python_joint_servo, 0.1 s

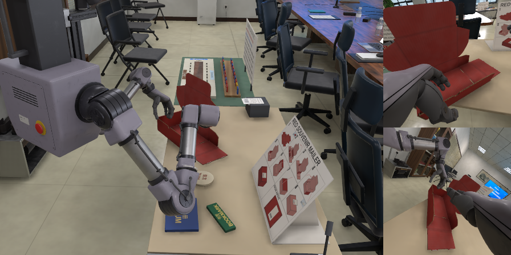R joints 5 35 134 58 -79 -11, 459 -240 950, 18 19 -97, 69 68 26, 30, tips 55 104 74, 30 143 97, 5 153 102, -20 144 97, -44 122 85. L joints 37 -16 85 18 -100 -4, 583 38 901, -32 -33 -89, -87 47 14, 52, tips 15 -13 124, 23 -80 125, 5 -81 125, -14 -80 122, -35 -81 109. Torso joints 396. Base. Camera -587 -957 1664, 72 51 -47, 58 -81 1
right.servo_j([0.095, 0.603, 2.339, 1.019, -1.372, -0.188])
right.gripper.move(0.030)
right.move_thumb(0.055, 0.104, 0.074)
right.move_index(0.030, 0.143, 0.097)
right.move_middle(0.005, 0.153, 0.102)
right.move_ring(-0.020, 0.144, 0.097)
right.move_little(-0.044, 0.122, 0.085)
left.servo_j([0.648, -0.278, 1.479, 0.318, -1.753, -0.066])
left.gripper.move(0.052)
left.move_thumb(0.015, -0.013, 0.124)
left.move_index(0.023, -0.080, 0.125)
left.move_middle(0.005, -0.081, 0.125)
left.move_ring(-0.014, -0.080, 0.122)
left.move_little(-0.035, -0.081, 0.109)
torso.move(0.396)
base.move(0.000, 0.000, 0.000)

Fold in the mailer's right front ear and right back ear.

right.servo_j([0.093, 0.606, 2.340, 1.022, -1.369, -0.186])
right.move_index(0.030, 0.143, 0.098)
right.move_middle(0.005, 0.154, 0.101)
right.move_little(-0.045, 0.122, 0.085)
left.servo_j([0.657, -0.292, 1.430, 0.284, -1.709, -0.078])
left.move_index(0.024, -0.081, 0.125)
left.move_ring(-0.014, -0.081, 0.122)
